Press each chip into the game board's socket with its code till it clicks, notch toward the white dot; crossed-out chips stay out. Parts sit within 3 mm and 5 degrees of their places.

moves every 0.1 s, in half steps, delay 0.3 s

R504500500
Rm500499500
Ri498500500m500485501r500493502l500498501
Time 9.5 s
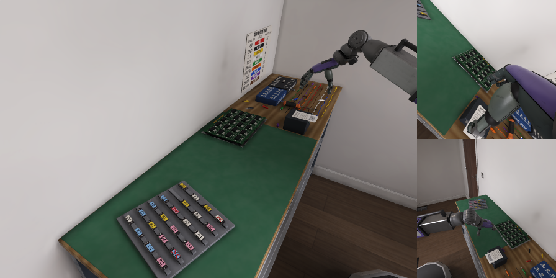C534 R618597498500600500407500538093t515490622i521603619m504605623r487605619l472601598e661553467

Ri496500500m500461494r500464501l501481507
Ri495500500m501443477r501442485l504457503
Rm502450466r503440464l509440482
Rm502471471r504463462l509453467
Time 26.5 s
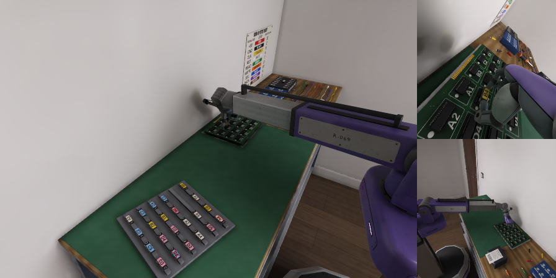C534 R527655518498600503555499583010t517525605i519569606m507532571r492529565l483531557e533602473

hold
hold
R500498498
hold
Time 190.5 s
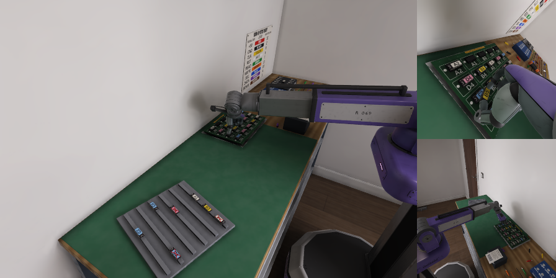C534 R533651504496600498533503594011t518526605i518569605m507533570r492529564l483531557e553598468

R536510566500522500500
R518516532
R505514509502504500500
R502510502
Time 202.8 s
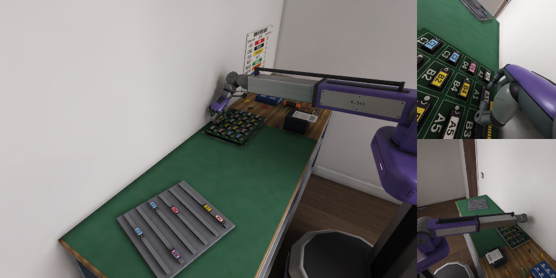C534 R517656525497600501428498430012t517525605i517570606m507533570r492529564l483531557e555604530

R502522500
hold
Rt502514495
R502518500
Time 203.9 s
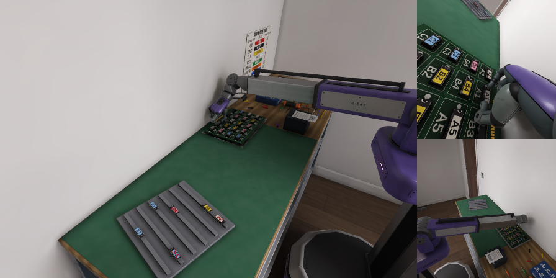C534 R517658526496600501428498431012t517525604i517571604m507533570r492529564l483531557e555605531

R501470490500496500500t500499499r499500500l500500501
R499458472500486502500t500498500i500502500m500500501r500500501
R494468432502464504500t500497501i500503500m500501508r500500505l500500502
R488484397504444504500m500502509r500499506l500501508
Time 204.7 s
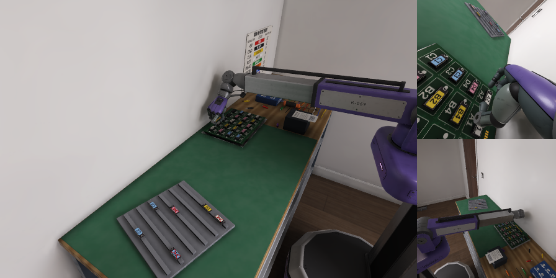C534 R514651507494600502456499410017t517522604i517574605m507534579r492529571l482531563e546599517

R483500369498430504500r500501502
R485498369498430504500m499500501
R485500369499428506500
R486498371499430506500m500500501
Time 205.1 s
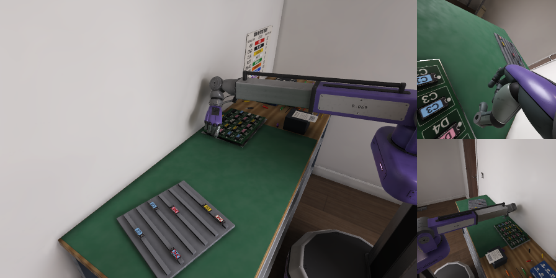C534 R510651480490600499505500400018t517522604i517574605m507536586r491531578l482532569e532598496

R485500381496434504500
R486500395496444502500
R492504430496462502500
R498506462498480500500
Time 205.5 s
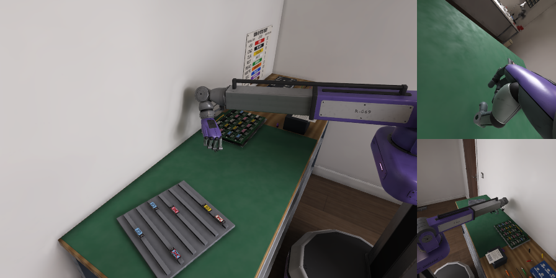C534 R506651454488599493552501414018t517522604i517574605m506536587r491531578l482532570e519598471

R501506488498492500500
hold
hold
hold
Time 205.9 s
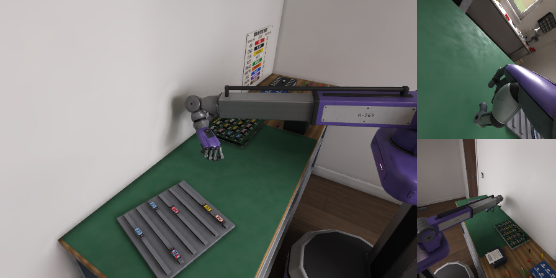C534 R505653443489599490567500426018t517522604i517574605m507536587r491531578l482532570e513600460

hold
hold
R504496504
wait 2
R502498502
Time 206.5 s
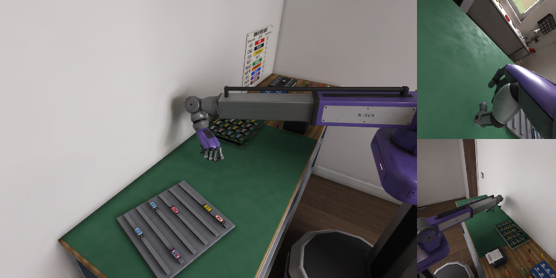C534 R505653443489599490567500426018t517522604i517574605m507536587r491531578l482532570e513600461

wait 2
B500502500
B502509500
B504519500
B507530500
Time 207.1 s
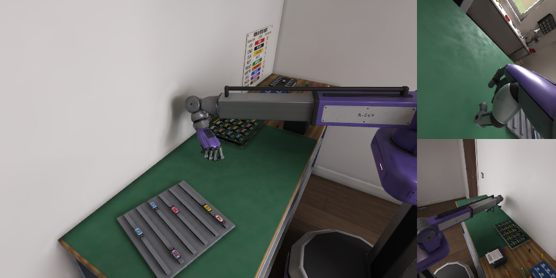C534 R505653444489599489567500426018t517522604i517574605m507536587r491531578l482532570e513600461

R500500496502500500500 B508540500
B510549500
B511556500
B513561500
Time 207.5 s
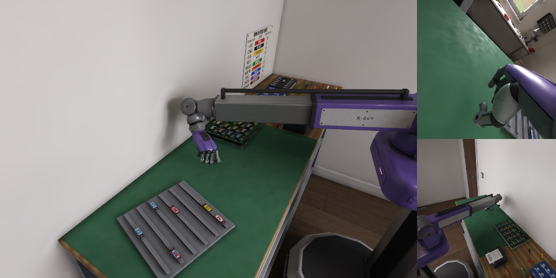C534 R498653435489599490567500426018t517522604i517574605m507536587r491531578l482532570e507600451

B514566500
B515568500
B515570500
B515570500
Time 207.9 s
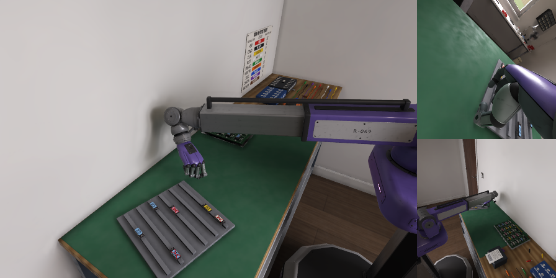C534 R484653413489599490567500426018t517522604i517574605m507536587r491531578l482532570e493600430

B514569500
B513564500
B512558500
B511553500
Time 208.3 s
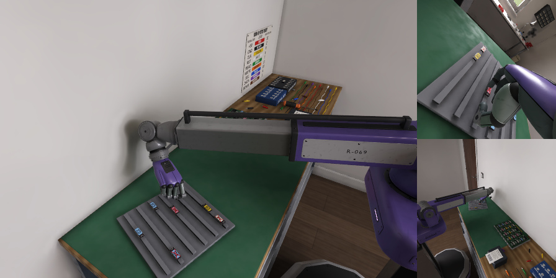C534 R468653389489599490567500426018t517522604i517574605m507536587r491531578l482532570e476600406

B509545500
B508537500
B506526500
B504516500
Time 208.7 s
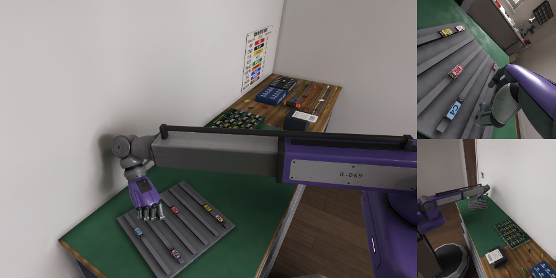C534 R455653370489599490567500426018t517522604i517574605m507536587r491531578l482532570e464600387

hold
hold
hold
hold
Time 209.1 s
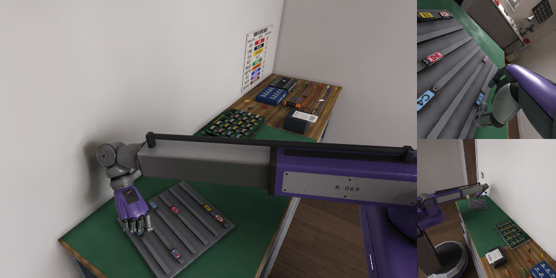C534 R451653364489599490567500426018t517522604i517574605m507536587r491531578l482532570e459600381

hold
hold
hold
R502506498
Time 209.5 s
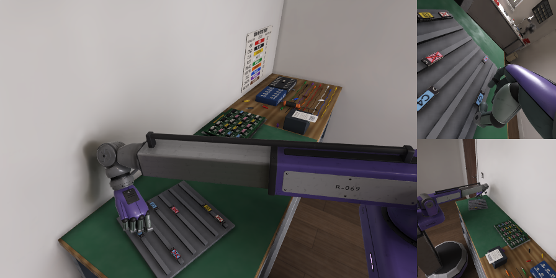C534 R451653364489599490567500426018t517522604i517574605m507536587r491531578l482532570e459600381

R502516496
R502524498
R502522500
R504518502
R504512500t500502500i500499501
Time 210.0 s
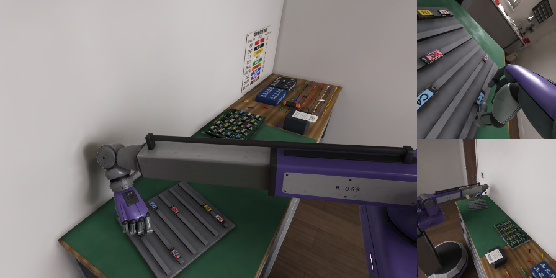C534 R451655363489599490567500426018t517522604i517574605m507536587r491531578l482532570e459603380

Rt500505500i500496501
hold
Ri500495500
Rt500500499i500498499
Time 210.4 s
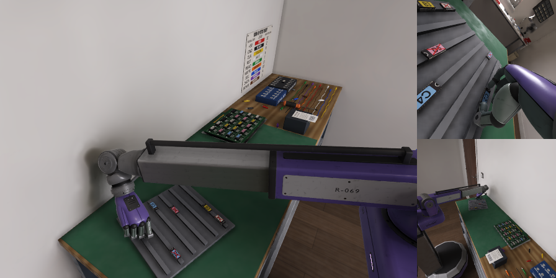C534 R451659363489599490567500426017t517523604i517573605m507536587r491531578l482532570e459605380

Rt500505498i501493497m500499497r500499496l501500498
R502498502t500503498i501496498m500498496l501499497
R502490502t501504499i501495499m500498496r500499496l501499497
R502480504t501505498m500499496r500499496l501500497
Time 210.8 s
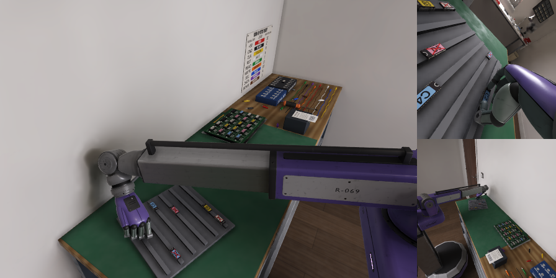C534 R451659363489599490567500426013t517525604i517570605m507536586r491531578l482532570e459605380

R503466510500504500500i501494498r500499496
R507460523500510500500t500507498i501493497m500499497r500499496l501500498
R513468561502528498500i501492497m500499496r500499496l501500498
R521480598502548498500t500506498i501493497m500499496r500499496l501500496
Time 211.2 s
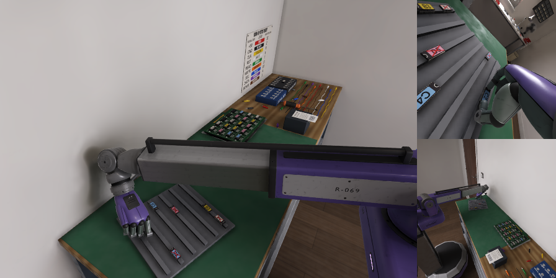C534 R451656364489599490566500425011t518526604i518569605m507534581r492530573l483531565e459603381

R525490620502558496500m500499496r500499496
R526496626502562496500t500508497i501492496m500499496r500499496l501500496
R526498624502562496500t500509497i502490496m500499496r500499496
R530498621502562496500t500510496i502489495m500500496r500500496l500500498
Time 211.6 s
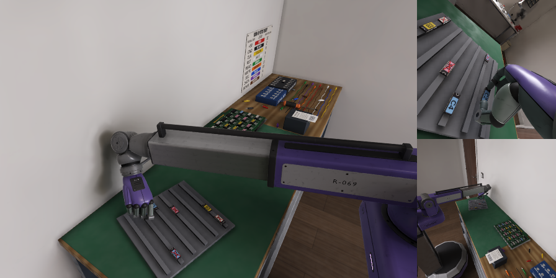C534 R454651381489599494542500409011t518525604i518569605m507533576r492529569l483531561e468599398

R530498621501562494500t500511496i502488495m500500497
R530498623499562494500t500512495i502487494
R526498626500560496500t500513495i502486494r500501498l501500500
R524498622500558496500i502486493
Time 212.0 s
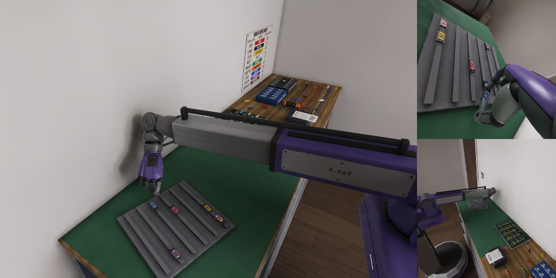C534 R460651406492600499499499400010t518525604i518569605m507532572r492528565l483531558e482599422

R519498615500554496500t501514495m500500499
R513500601500548496500
R508504570500532498500
R502508536502516500500
